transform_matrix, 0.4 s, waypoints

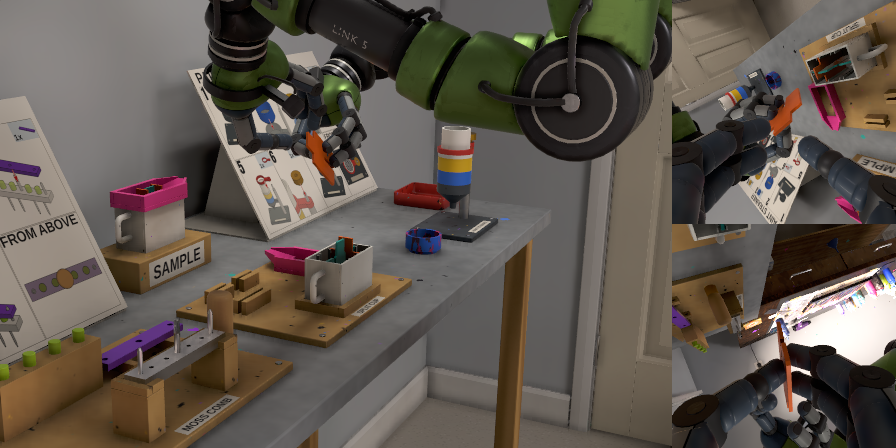R 463 40 209, -47 78 -41, -87 -34 36, 0, tips 0 -5 144, 12 8 146, -12 8 146. L 458 117 252, 4 -81 -58, 46 53 -71, 21, tips 0 19 145, 12 -18 147, -12 -19 147. Camera -154 1020 435, 50 -82 -26, -85 -53 1
right matrix: -0.138 -0.870 -0.473 0.463 -0.524 -0.341 0.781 0.040 -0.841 0.356 -0.408 0.209; gripper: 0.000; thumb: 0.000 -0.005 0.144; index: 0.012 0.008 0.146; middle: -0.012 0.008 0.146
left matrix: -0.885 0.464 0.036 0.458 0.245 0.530 -0.812 0.117 -0.396 -0.709 -0.583 0.252; gripper: 0.021; thumb: 0.000 0.019 0.145; index: 0.012 -0.018 0.147; middle: -0.012 -0.019 0.147

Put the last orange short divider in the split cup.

right matrix: -0.379 -0.658 -0.651 0.469 -0.435 -0.495 0.752 0.006 -0.817 0.568 -0.099 0.217; thumb: 0.000 0.021 0.127; index: 0.012 -0.016 0.133; middle: -0.012 -0.017 0.132
left matrix: -0.685 0.708 0.175 0.466 0.218 0.427 -0.877 0.077 -0.696 -0.563 -0.447 0.274; gripper: 0.020; thumb: 0.000 0.020 0.145; index: 0.012 -0.019 0.147; middle: -0.012 -0.018 0.147
